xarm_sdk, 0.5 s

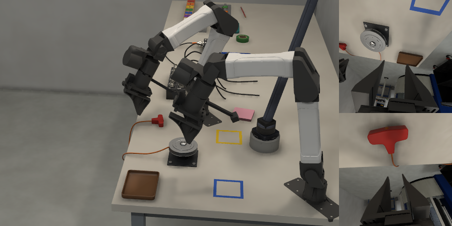R 292 -348 56, 44 -15 -89, 38 92 3, 33. L 314 15 148, 29 -32 -90, 65 75 -6, 54. Camera 1140 1211 1037, -46 -74 -49, -85 53 1
right.set_servo_cartesian([291.5, -348.2, 55.8, 178.2, 27.5, 156.7])
right.set_gripper_position(376)
left.set_servo_cartesian([314.4, 15.1, 147.9, -176.5, 25.1, 140.5])
left.set_gripper_position(612)

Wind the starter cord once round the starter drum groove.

right.set_servo_cartesian([292.6, -347.1, 13.7, 180.6, 25.8, 157.9])
left.set_servo_cartesian([314.4, 15.1, 147.9, -176.5, 25.2, 140.5])
